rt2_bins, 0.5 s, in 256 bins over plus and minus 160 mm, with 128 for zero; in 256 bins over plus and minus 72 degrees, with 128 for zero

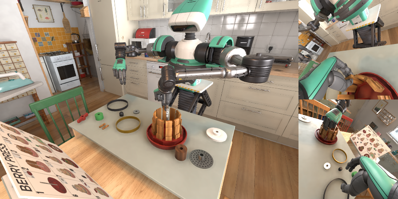R 426 -208 301, 0 1 -100, 70 72 1, 44, tips 15 17 124, 24 76 125, 7 76 126, -10 40 66, -22 39 60. L 419 126 240, -1 -1 -100, 64 77 -1, 4, tips 14 -34 124, 23 -52 125, 6 -53 125, -10 -43 56, -22 -42 51. Base. Camera 902 507 595, -62 -64 -45, -71 71 -3

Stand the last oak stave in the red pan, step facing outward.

0 128 128 128 128 128 128 137 128 128 128 128 128 128 128 128 128 128 128 128 128 128 128 128 128 122 128 128 128 255 128 128 128 128 128 128 128 128 128 128 128 128 128 128 128 128 128 128
